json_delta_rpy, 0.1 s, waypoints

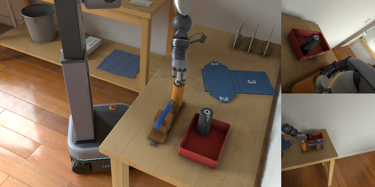R 302 -452 134, 1 -1 -100, -24 -97 0, 22, tips 13 21 104, 20 55 105, 5 56 105, -8 36 46. Base. Camera 37 -1233 773, 12 74 -66, 99 -13 3

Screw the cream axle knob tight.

{"arm": {"position": {"x": -0.9, "y": 0.4, "z": 0.1}, "rotation": {"roll": 0.2, "pitch": 0.5, "yaw": -34.9}, "grip": 0.10, "thumb": {"thumb_x": 2.1, "thumb_y": 20.2, "thumb_z": -6.7}, "index": {"index_x": -0.8, "index_y": -8.3, "index_z": -2.4}, "middle": {"middle_x": -0.7, "middle_y": -10.2, "middle_z": -4.2}, "ring": {"ring_x": 0.0, "ring_y": -0.4, "ring_z": 0.3}}}
